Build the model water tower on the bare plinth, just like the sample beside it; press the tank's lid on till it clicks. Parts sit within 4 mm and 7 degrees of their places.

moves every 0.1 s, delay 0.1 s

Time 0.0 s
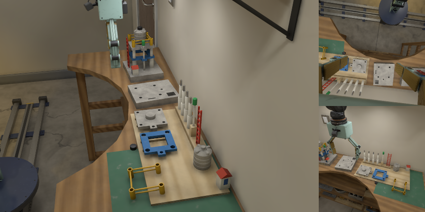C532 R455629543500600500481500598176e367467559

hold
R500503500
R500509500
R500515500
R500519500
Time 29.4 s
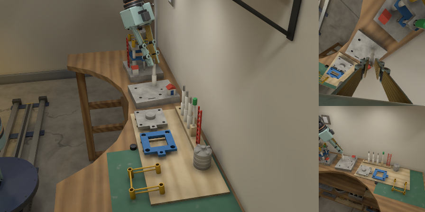C532 R490652596531591472568499573024e373503598

R508466491498502499500
R519482481497502498500
R526494467496502498507
R527501452496503498500
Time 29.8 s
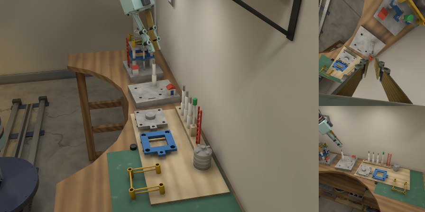C532 R493637593533589470569499572024e367498596

R523504441497504498500
R518505435498504497500
R517509435497504497500
R521512437494502495500
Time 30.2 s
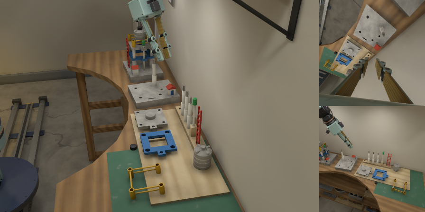C532 R503638569533588465573500569031e375503587

R524516445493501495500
R521520458495501495500
R518521471496500496500
R512517483
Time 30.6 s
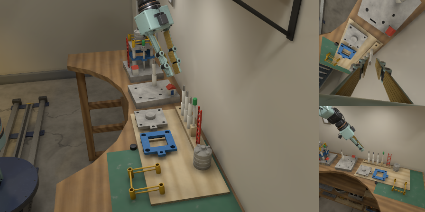C532 R512645546536584460575500567031e383509578

R507511491
R503507496
R502505498
R501503499
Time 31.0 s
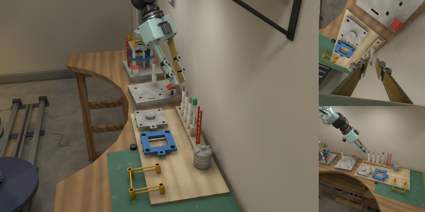C532 R516650541537583458574500567031e387513576

hold
hold
hold
R505510495
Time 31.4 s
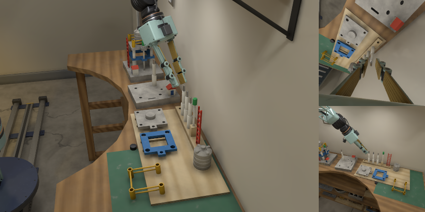C532 R516651540538582458574500567031e388513576

R509520490
R511525487
R509520489
R507514492
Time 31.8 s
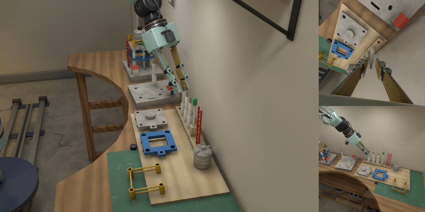C532 R519658537537583458574501567031e393518574

R504510495499500499469
hold
hold
hold
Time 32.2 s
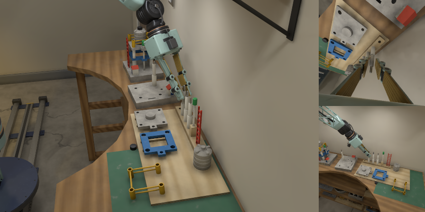C532 R521663534538582457574501567023e395521573

hold
hold
R500499500
R500493500
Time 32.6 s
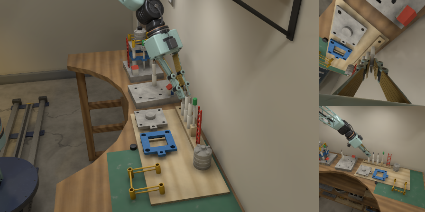C532 R521662534538582457574500567014e395521573

R500485500
R499478501
R497475504
R488475515500499500500
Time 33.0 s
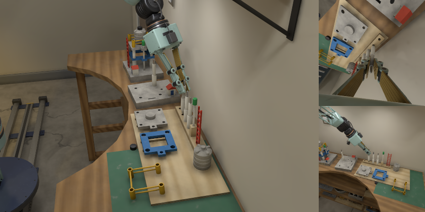C532 R521657535538582457574500567014e393518573

R479477528499497499500
R470485541499495500500
R466495550500495502500
R467504554501496503500
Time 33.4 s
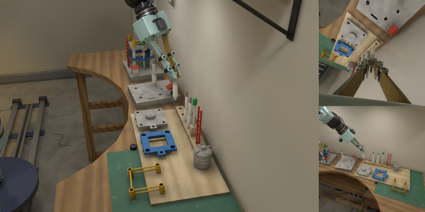C532 R513647546542581458571500570014e383509579

R471510553502497503500
R478513544
R485513533
R492512519
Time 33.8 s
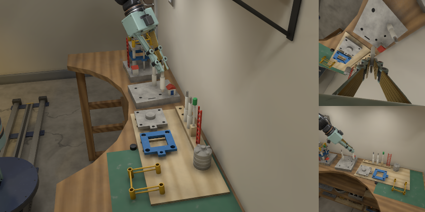C532 R499651570543581461567500574014e376504589

R496511508501500501500
R499508503
R500505501
R500503500
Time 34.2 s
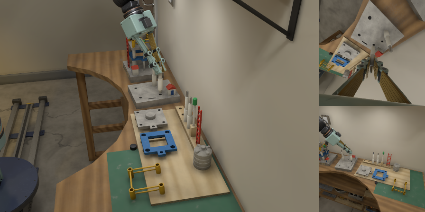C532 R498655573542582461568500574014e377505592

hold
R500501500
hold
hold
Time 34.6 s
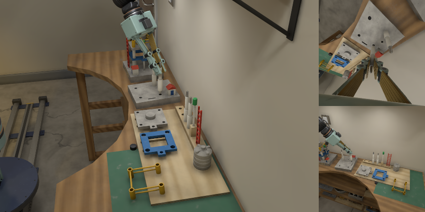C532 R498655573542582461568500574014e377505592

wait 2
R499501500
R499502501500500499500
R499504501
R500505501499500499500
R500506500
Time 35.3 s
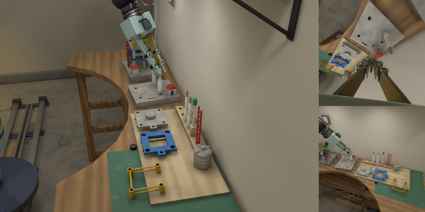C532 R497656573543582461568500574014e377505592

R500505500
R500505500
R500505500
R500505500
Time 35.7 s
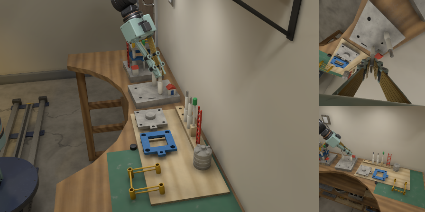C532 R497659574543581461568500574014e379507593

R500505500
R500505500
hold
R499501500
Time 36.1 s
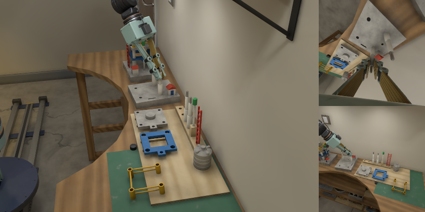C532 R498661573543581461568500574014e380508593

hold
hold
R500501500501500501510
hold
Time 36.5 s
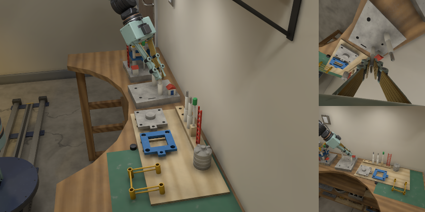C532 R497661574543581461568500574014e380508593

R500501500500500500500
hold
R499498501
R496491503
